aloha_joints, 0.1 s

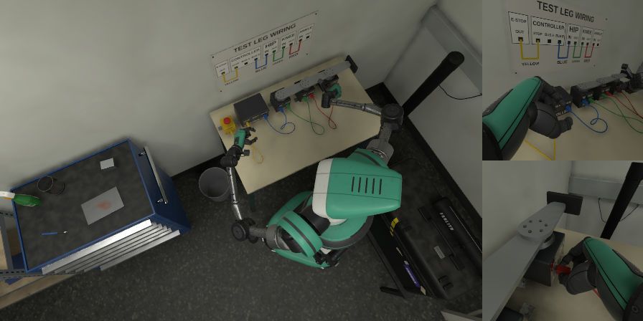R joints 78 76 -95 97 30 -81 153, 505 -552 50, 51 -22 -83, -27 -96 9, 0, tips 8 41 122, 15 65 126, 7 45 63, -10 43 56, -22 42 51. L joints 44 29 -30 98 85 -56 12, 530 3 205, -16 -75 -64, -84 44 -31, 13, tips 15 -27 124, 15 -67 125, 6 -43 74, -10 -40 66, -22 -39 60. Torso joints 274. Base. Camera 61 390 1620, 28 -16 -95, -66 -75 -6
[0.774, 0.514, -0.519, 1.707, 1.478, -0.970, 0.212, 0.13, 0.015, -0.027, 0.124, 0.015, -0.067, 0.125, 0.006, -0.043, 0.074, -0.010, -0.040, 0.066, -0.022, -0.039, 0.060, 1.362, 1.322, -1.652, 1.689, 0.521, -1.414, 2.669, 0.00, 0.008, 0.041, 0.122, 0.015, 0.065, 0.126, 0.007, 0.045, 0.063, -0.010, 0.043, 0.056, -0.022, 0.042, 0.051, 0.274, 0.000, 0.000, 0.000]

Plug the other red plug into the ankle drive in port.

[0.774, 0.514, -0.519, 1.707, 1.478, -0.970, 0.212, 0.13, 0.015, -0.027, 0.124, 0.015, -0.066, 0.125, 0.006, -0.044, 0.074, -0.010, -0.040, 0.066, -0.021, -0.039, 0.060, 1.360, 1.284, -1.651, 1.643, 0.515, -1.383, 2.663, 0.00, 0.019, 0.068, 0.109, 0.022, 0.027, 0.109, 0.007, 0.045, 0.063, -0.010, 0.043, 0.056, -0.021, 0.041, 0.052, 0.274, 0.000, 0.000, 0.000]
